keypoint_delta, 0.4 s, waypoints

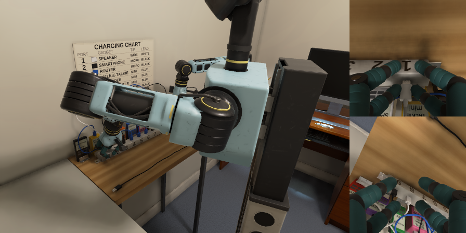R 31 437 1024, -9 100 1, -10 0 -99, 27, tips 19 -22 131, 19 22 131, -19 18 131, -19 -18 131. L -262 536 776, -27 92 29, -70 2 -72, 17, tips 19 16 131, 19 -16 131, -19 -16 131, -19 12 129. Base. Camera 579, 2 42 91, 100 -5 0

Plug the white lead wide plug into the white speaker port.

R500500501500500504499500495i500500500m500500500r500500501 L505502507500501490488501489t500500500i500500500m496510497r501490496
